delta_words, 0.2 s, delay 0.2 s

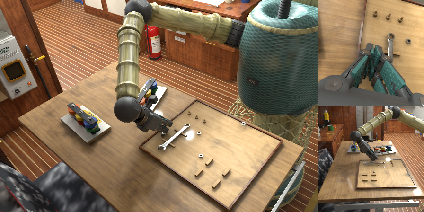R -42 759 777, 50 77 40, 62 0 -78, 3. Camera 1653, -6 64 76, 100 9 0

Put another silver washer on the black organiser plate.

R down 5 tipaway 0 open 3
